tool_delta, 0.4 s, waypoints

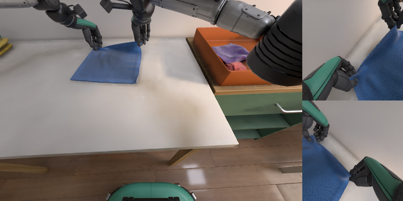R -57 240 504, -2 99 10, -20 -10 98, 0, tips 13 44 124, 22 52 126, 1 51 126, -12 47 122, -27 49 109. L -266 268 528, 1 100 4, -32 4 -95, 14, tips 15 -33 124, 21 -62 125, 4 -62 125, -13 -60 121, -28 -62 109. Base. Head 0 32. Camera 1085, 0 81 59, 100 0 0

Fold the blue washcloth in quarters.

R500501501500500500501t507535480i497478489m503489494 L500503505500500500489t501495500i500507500m500508500r500508500l500506500 B500500500
